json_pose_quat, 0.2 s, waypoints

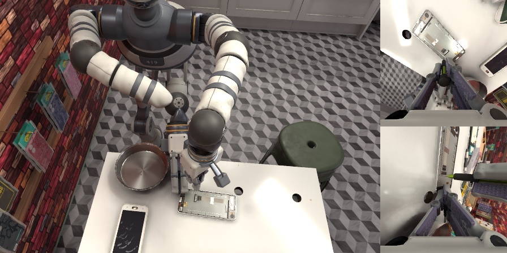R 579 156 23, 82 11 -55, 55 8 83, 0. L 582 201 90, -1 -4 -100, 65 -76 3, 10. Camera 891 196 745, -59 -3 -81, -8 100 2
{"right": {"position": [0.579, 0.156, 0.023], "rotation": [0.311, 0.578, 0.666, 0.355], "gripper": 0.000}, "left": {"position": [0.582, 0.201, 0.090], "rotation": [0.019, 0.938, 0.346, -0.011], "gripper": 0.010}}

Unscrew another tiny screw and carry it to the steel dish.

{"right": {"position": [0.579, 0.156, 0.019], "rotation": [0.309, 0.579, 0.667, 0.352]}, "left": {"position": [0.583, 0.202, 0.089], "rotation": [0.022, 0.994, 0.104, -0.008], "gripper": 0.000}}
